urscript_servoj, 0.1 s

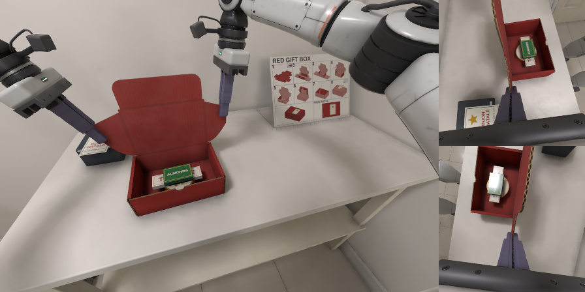R joints 113 19 -99 51 113 -100 -58, 580 -159 182, -1 11 -99, 100 2 -1, 2. L joints 106 35 -91 62 119 -91 -58, 572 176 160, 0 -41 -91, -100 -2 1, 2. Torso joints 211. Base. Head -16 39. Camera 152 -24 411, 75 -22 -63, -28 -96 0
servoj([1.9699, 0.3384, -1.7266, 0.8976, 1.9769, -1.7429, -1.0065]) # right
rq_move(252) # right
servoj([1.8422, 0.6107, -1.5863, 1.0898, 2.0748, -1.5875, -1.0079]) # left
rq_move(252) # left
set_torso([0.211])
set_base([0.000, 0.000, 0.0000])
set_head([-0.2807, 0.6804])

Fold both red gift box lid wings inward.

servoj([1.9764, 0.3605, -1.7260, 0.9446, 1.9782, -1.7310, -0.9221]) # right
rq_move(255) # right
servoj([1.8490, 0.6430, -1.5885, 1.1579, 2.0647, -1.5527, -0.9190]) # left
rq_move(255) # left
set_base([0.000, 0.000, 0.0003])
